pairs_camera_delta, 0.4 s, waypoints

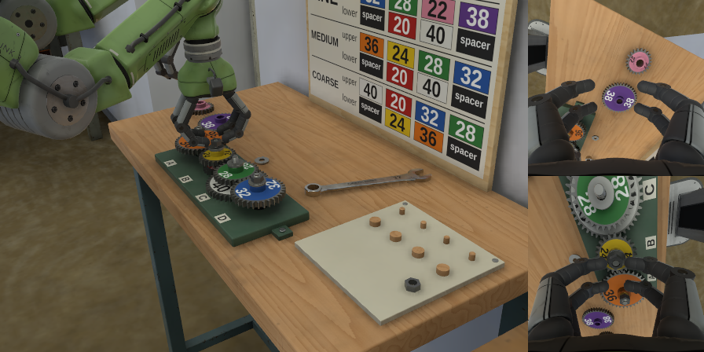R -87 -60 987, 7 88 47, -95 20 -25, 21, tips 19 -18 131, 18 19 131, -18 19 131, -18 -18 130. L -161 -214 1195, 7 88 47, 64 -40 65, 55, tips 18 35 135, 18 -36 135, -18 -35 135, -18 35 135. Base. Camera 466, -7 -88 -47

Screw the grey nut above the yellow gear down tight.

R: position x=-12 y=+7 z=-11 rotation rx=-4.0 ry=-50.6 rz=-26.8 grip=-1 thumb thumb_x=+0 thumb_y=-1 thumb_z=+0 index index_x=+0 index_y=+0 index_z=+0 middle middle_x=+0 middle_y=+0 middle_z=+0 ring ring_x=+0 ring_y=+1 ring_z=+0 | L: position x=+0 y=+0 z=+0 rotation rx=+0.0 ry=+0.0 rz=-0.1 grip=+1 thumb thumb_x=+0 thumb_y=+0 thumb_z=+0 index index_x=+0 index_y=+0 index_z=+1 middle middle_x=+0 middle_y=+0 middle_z=+0 ring ring_x=+0 ring_y=+0 ring_z=+0
